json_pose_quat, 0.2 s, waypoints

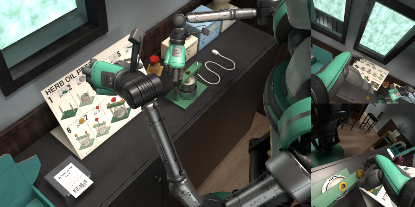R 378 -327 146, 1 1 -100, -6 100 1, 37, tips 15 21 124, 23 73 125, 6 73 125, -10 40 66, -22 39 59. L 494 65 545, 1 -84 -55, -100 -5 6, 96, tips 15 12 123, 21 -106 124, 4 -106 125, -13 -107 122, -28 -104 102. Base. Camera 275 698 1150, 12 -65 -75, -98 -19 0
{"right": {"position": [0.378, -0.327, 0.146], "rotation": [0.005, -0.031, 0.999, 0.004], "gripper": 0.037, "thumb": [0.015, 0.021, 0.124], "index": [0.023, 0.073, 0.125], "middle": [0.006, 0.073, 0.125], "ring": [-0.010, 0.040, 0.066], "little": [-0.022, 0.039, 0.059]}, "left": {"position": [0.494, 0.065, 0.545], "rotation": [0.345, 0.647, -0.596, 0.326], "gripper": 0.096, "thumb": [0.015, 0.012, 0.123], "index": [0.021, -0.106, 0.124], "middle": [0.004, -0.106, 0.125], "ring": [-0.013, -0.107, 0.122], "little": [-0.028, -0.104, 0.102]}, "base": [0.000, 0.000, 0.000]}

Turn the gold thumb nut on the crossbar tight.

{"right": {"position": [0.378, -0.327, 0.147], "rotation": [0.000, -0.271, 0.962, 0.003], "gripper": 0.023, "thumb": [0.015, 0.028, 0.124], "index": [0.023, 0.066, 0.125], "middle": [0.006, 0.066, 0.125], "ring": [-0.010, 0.040, 0.065], "little": [-0.021, 0.039, 0.059]}, "left": {"position": [0.494, 0.065, 0.544]}, "base": [0.001, 0.000, 0.001]}
